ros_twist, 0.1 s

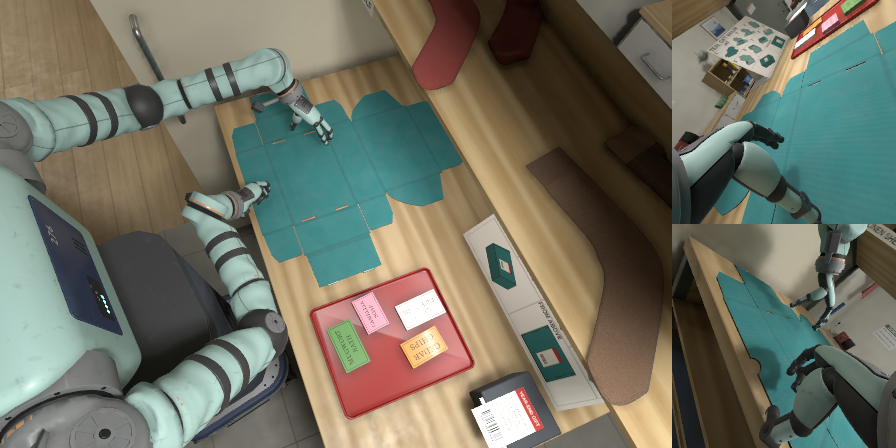R 367 157 10, 14 4 -99, 96 26 14, 30, tips 13 10 91, 13 68 92, 5 36 63. L 571 241 52, -1 0 -100, -56 83 0, 81, tips 13 10 103, 18 -89 104, 3 -90 105. Base. Camera 281 -315 912, 23 33 -92, 85 -53 2

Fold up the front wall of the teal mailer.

right_twist: {linear: {x: 0.000, y: 0.000, z: 0.000}, angular: {x: 0.00, y: 0.00, z: 0.00}}
right_gripper: {position: 0.030}
right_thumb: {thumb_x: 0.000, thumb_y: 0.000, thumb_z: 0.000}
right_index: {index_x: 0.000, index_y: 0.000, index_z: 0.000}
right_middle: {middle_x: 0.000, middle_y: 0.000, middle_z: 0.000}
left_twist: {linear: {x: 0.005, y: -0.003, z: -0.109}, angular: {x: 0.00, y: 0.00, z: 0.00}}
left_gripper: {position: 0.081}
left_thumb: {thumb_x: 0.000, thumb_y: 0.000, thumb_z: 0.000}
left_index: {index_x: 0.000, index_y: 0.000, index_z: 0.000}
left_middle: {middle_x: 0.000, middle_y: 0.000, middle_z: 0.000}
cmd_vel: {linear: {x: 0.000, y: 0.000}, angular: {z: 0.00}}
